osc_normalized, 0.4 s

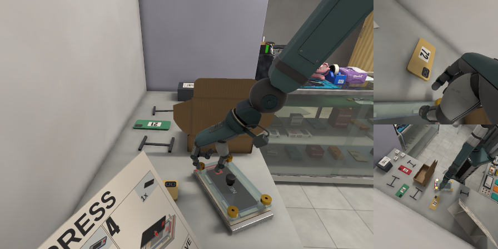R 539 282 86, 1 0 -100, 88 48 1, 21, tips 15 22 124, 15 72 125, 7 44 74. Base. Camera 291 636 452, 59 -64 -49, -73 -68 1

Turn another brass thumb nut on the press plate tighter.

[-0.433, 0.191, -0.001, 0.002, 0.002, 0.192, 0.58, 0.000, 0.000, 0.000, 0.000, 0.000, 0.000, 0.000, 0.000, 0.000, 0.000, 0.000, 0.000]
